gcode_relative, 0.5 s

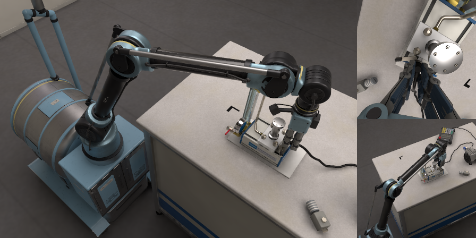R 987 271 109, 5 1 -100, -25 97 0, 13. Camera 1052 -384 899, -40 48 -78, 77 64 0

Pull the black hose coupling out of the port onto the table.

G91 G1 X-0.8 Y-0.1 Z12.6 A0.0 B0.0 C0.0 S0.0
